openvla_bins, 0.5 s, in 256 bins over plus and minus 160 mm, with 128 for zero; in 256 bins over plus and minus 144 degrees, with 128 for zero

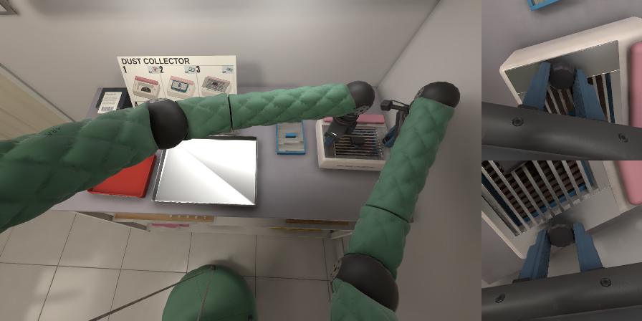R 514 -71 745, 5 41 91, 35 -86 37, 29. L 317 -80 764, 5 41 91, 55 -77 32, 28. Base. Camera 775, -6 -42 -91

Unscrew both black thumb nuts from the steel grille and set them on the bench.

128 128 128 125 105 78 0 128 128 128 125 106 78 0 128 128 128
